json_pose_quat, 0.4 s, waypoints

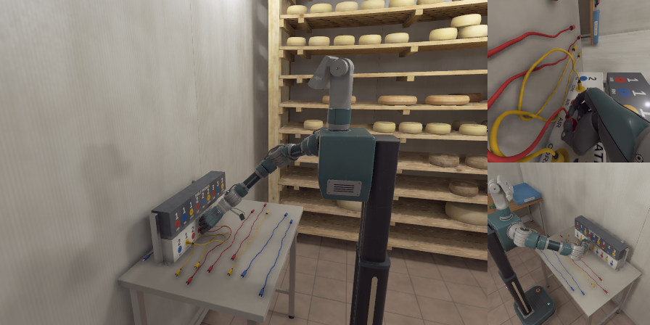R 647 -168 34, 69 -6 -72, 9 100 0, 1, tips 17 35 106, 19 58 108, 6 45 63, -10 43 56, -22 42 51. Base. Camera 121 1009 733, 24 -93 -27, -97 -25 -2
{"arm": {"position": [0.647, -0.168, 0.034], "rotation": [0.375, 0.042, 0.926, -0.015], "gripper": 0.001, "thumb": [0.017, 0.035, 0.106], "index": [0.019, 0.058, 0.108], "middle": [0.006, 0.045, 0.063], "ring": [-0.010, 0.043, 0.056], "little": [-0.022, 0.042, 0.051]}, "base": [0.000, 0.000, 0.000]}

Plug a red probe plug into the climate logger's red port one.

{"arm": {"position": [0.658, -0.169, 0.036], "rotation": [0.377, 0.044, 0.925, -0.016], "gripper": 0.000, "thumb": [0.022, 0.065, 0.083], "index": [0.026, 0.029, 0.084], "ring": [-0.010, 0.043, 0.057], "little": [-0.021, 0.041, 0.052]}}
